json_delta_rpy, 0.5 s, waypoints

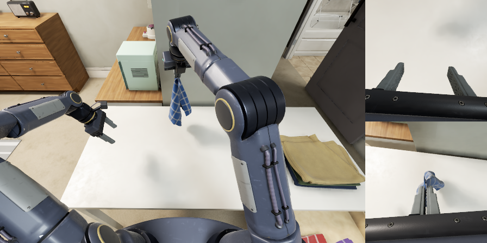R 648 23 1191, 43 9 -90, 21 -98 0, 2. L 512 319 971, 7 -41 -91, -99 -17 0, 79. Base. Head 0 49. Camera 52 2 1577, 66 0 -75, 0 -100 0

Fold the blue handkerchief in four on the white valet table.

{"right": {"position": {"x": 0.2, "y": 23.3, "z": -0.7}, "rotation": {"roll": 0.1, "pitch": -0.1, "yaw": 0.0}, "grip": 0.01}, "left": {"position": {"x": 0.4, "y": 3.3, "z": 0.1}, "rotation": {"roll": 0.1, "pitch": 0.0, "yaw": 0.0}}}
